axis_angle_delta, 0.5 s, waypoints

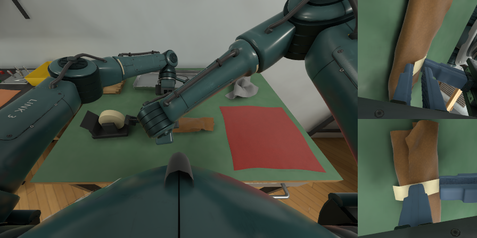R 387 45 850, 55 0 -84, 83 13 54, 0. L 432 44 861, -75 1 -66, -65 -11 75, 14. Base. Head 0 50. Camera 106 0 1228, 64 0 -77, 0 -100 0

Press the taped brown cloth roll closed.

right position: 0.0 0.0 -0.2
left position: 0.6 0.0 0.0; rotation: -0.21 0.82 0.53 0.7
base: 0.0 0.0 0.0
head: 0.1 0.0
